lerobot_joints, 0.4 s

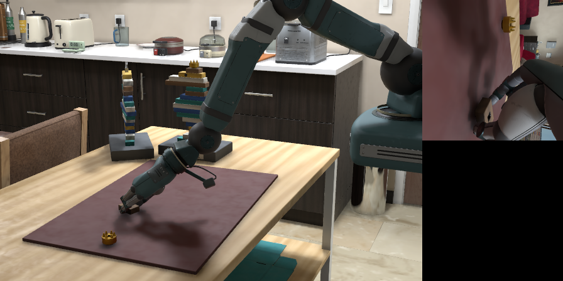R joints -36 54 101 -29 -57, 596 371 22, 67 -14 -73, 20 98 0, 19, tips 15 23 124, 15 71 125, 7 43 72. Torso joints 638. Base. Camera -113 1377 526, 43 -86 -27, -90 -44 -1
{"j1.pos": -36.4, "j2.pos": 53.9, "j3.pos": 101.1, "j4.pos": -29.3, "j5.pos": -57.1, "grip.pos": 19, "thumb_x.pos": 14.8, "thumb_y.pos": 23.3, "thumb_z.pos": 124.3, "index_x.pos": 14.7, "index_y.pos": 70.8, "index_z.pos": 125.5, "middle_x.pos": 6.7, "middle_y.pos": 43.0, "middle_z.pos": 71.8, "t1.pos": 637.9, "forward.pos": 0.0, "left.pos": 0.0, "turn_left.pos": 0.0}

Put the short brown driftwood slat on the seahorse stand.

{"j1.pos": -36.2, "j2.pos": 53.7, "j3.pos": 100.0, "j4.pos": -26.3, "j5.pos": -54.2, "grip.pos": 12, "thumb_x.pos": 14.8, "thumb_y.pos": 28.2, "thumb_z.pos": 124.3, "index_x.pos": 14.7, "index_y.pos": 64.9, "index_z.pos": 125.5, "middle_x.pos": 5.7, "middle_y.pos": 43.0, "middle_z.pos": 73.8, "t1.pos": 637.9, "forward.pos": -0.1, "left.pos": 0.0, "turn_left.pos": 0.0}
